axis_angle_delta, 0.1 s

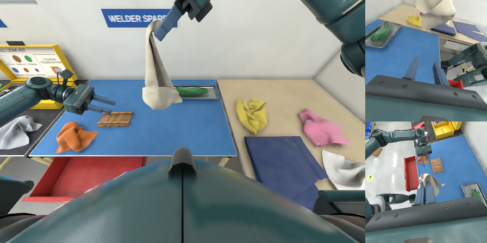R 447 51 1242, 1 72 -70, 100 -1 0, 2. L 452 290 995, 0 -91 -42, -100 0 0, 37. Base. Head 0 52. Camera 105 0 1337, 62 0 -78, 0 -100 0

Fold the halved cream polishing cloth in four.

right gripper: 0.3
base: 0.0 0.0 0.0
